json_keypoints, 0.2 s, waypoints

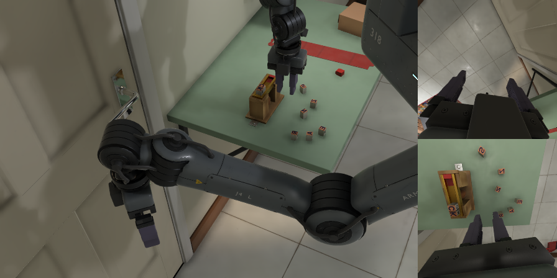R 114 -406 941, -1 0 -100, -79 61 0, 26. L 564 -14 1054, 0 0 -100, 0 -100 0, 94. Base. Camera 518 544 1806, -12 -69 -72, -96 26 -9
{"right": {"points": [114.8, -405.7, 1060.7, 132.4, -419.7, 940.6, 96.0, -391.5, 940.8]}, "left": {"points": [563.5, -14.0, 1173.8, 563.5, -71.0, 1053.8, 563.5, 43.0, 1053.8]}, "base": [0.0, 0.0, 0.000]}

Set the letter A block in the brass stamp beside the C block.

{"right": {"points": [95.1, -368.5, 1032.8, 113.6, -381.5, 912.7, 75.5, -355.7, 912.9]}, "left": {"points": [563.5, -13.8, 1173.8, 563.5, -70.8, 1053.8, 563.5, 43.2, 1053.8]}}
